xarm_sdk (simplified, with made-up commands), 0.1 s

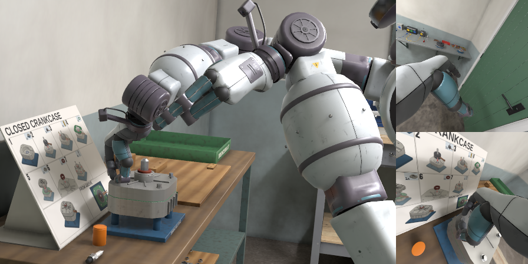R 780 131 982, 0 0 -100, 61 -79 0, 9, tips 24 37 133, 27 79 135, 9 54 92. L 531 590 1232, 79 4 -61, 9 -100 4, 68, tips 21 2 153, 21 -118 155, 9 -54 93. Base. Camera 272 1553 1380, 21 -96 -17, -97 -23 7
right.set_servo_cartesian([779.6, 131.0, 982.2, 180.0, 0.4, 37.5])
right.set_gripper_position(63)
right.move_thumb(23.9, 37.4, 133.0)
right.move_index(26.8, 79.1, 135.2)
right.move_middle(8.6, 54.0, 92.1)
left.set_servo_cartesian([531.4, 589.5, 1232.0, 176.4, -52.6, 7.7])
left.set_gripper_position(486)
left.move_thumb(21.2, 2.4, 153.4)
left.move_index(21.1, -118.2, 154.5)
left.move_middle(8.8, -53.9, 92.9)
base.move(0.0, 0.0, 0.0)

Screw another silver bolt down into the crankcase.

right.set_servo_cartesian([781.2, 129.7, 982.2, 180.6, 0.1, 62.5])
right.set_gripper_position(59)
right.move_thumb(24.2, 38.0, 132.9)
right.move_index(26.0, 79.0, 135.3)
right.move_middle(8.6, 54.1, 92.3)
left.set_servo_cartesian([531.9, 589.2, 1231.6, 176.5, -52.5, 7.7])
left.set_gripper_position(484)
left.move_thumb(21.2, 1.5, 153.4)
left.move_index(21.2, -117.8, 154.2)
left.move_middle(8.8, -53.9, 93.0)
base.move(0.0, 0.2, 0.0)
